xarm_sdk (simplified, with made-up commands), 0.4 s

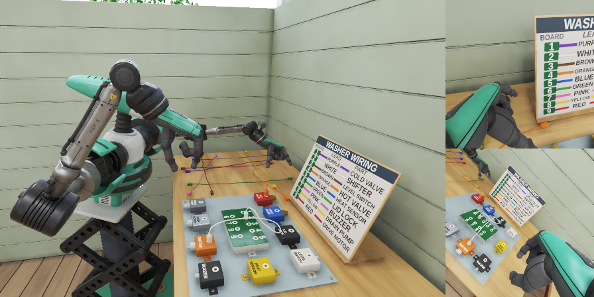R 428 -391 379, -1 0 -100, 85 53 -1, 16, tips 15 25 124, 15 68 126, 7 43 74, -10 40 66, -21 39 60. L 685 235 145, 24 -52 -82, -90 -44 2, 72, tips 15 12 123, 15 -105 124, 6 -44 74, -10 -40 67, -21 -39 60. Base. Camera 593 -904 594, -14 94 -32, 99 15 0
right.set_servo_cartesian([428.0, -390.5, 378.6, -179.4, -0.2, 121.9])
right.set_gripper_position(139)
right.move_thumb(14.9, 24.9, 124.2)
right.move_index(15.1, 68.1, 125.6)
right.move_middle(6.6, 43.1, 73.9)
right.move_ring(-9.7, 39.9, 65.8)
right.move_little(-21.5, 39.1, 59.6)
left.set_servo_cartesian([685.3, 235.5, 144.5, 178.4, -34.6, -62.8])
left.set_gripper_position(636)
left.move_thumb(15.1, 12.2, 123.0)
left.move_index(15.1, -105.5, 123.7)
left.move_middle(6.1, -43.7, 74.1)
left.move_ring(-9.7, -39.7, 66.6)
left.move_little(-20.9, -39.0, 60.0)
base.move(0.0, 0.0, 0.0)

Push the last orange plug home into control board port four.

right.set_servo_cartesian([428.2, -390.2, 379.2, -179.4, -0.2, 121.9])
right.set_gripper_position(141)
right.move_thumb(15.0, 25.0, 124.2)
right.move_index(15.0, 67.8, 125.6)
right.move_middle(6.5, 43.3, 73.4)
right.move_ring(-9.7, 39.9, 65.9)
right.move_little(-20.7, 39.0, 59.2)
left.set_servo_cartesian([690.4, 222.4, 146.3, 179.9, -34.7, -63.7])
left.set_gripper_position(637)
left.move_thumb(15.0, 12.0, 123.1)
left.move_index(15.5, -105.7, 124.2)
left.move_middle(6.1, -43.7, 74.0)
left.move_ring(-9.8, -39.6, 66.6)
left.move_little(-20.6, -38.2, 60.0)
